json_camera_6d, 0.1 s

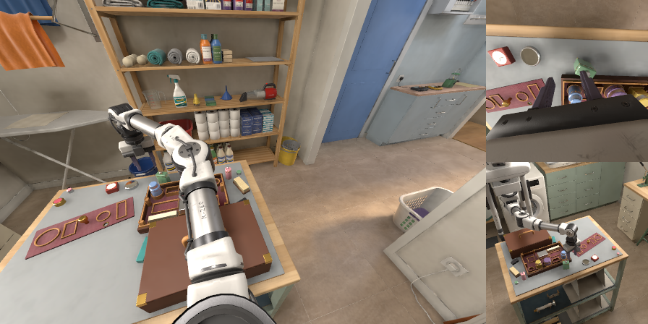R -412 14 694, 0 79 61, 87 -30 40, 49. Base. Camera 569, 0 -78 -62
{"arm": {"position": [-0.412, 0.014, 0.694], "rotation": [-0.501, -0.533, 0.682, 0.866, -0.304, 0.398], "gripper": 0.049}, "base": [0.000, 0.000, 0.000]}

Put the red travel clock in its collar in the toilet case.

{"arm": {"position": [-0.415, 0.014, 0.702], "rotation": [-0.495, -0.543, 0.678, 0.869, -0.306, 0.389], "gripper": 0.060}, "base": [0.000, 0.000, 0.000]}
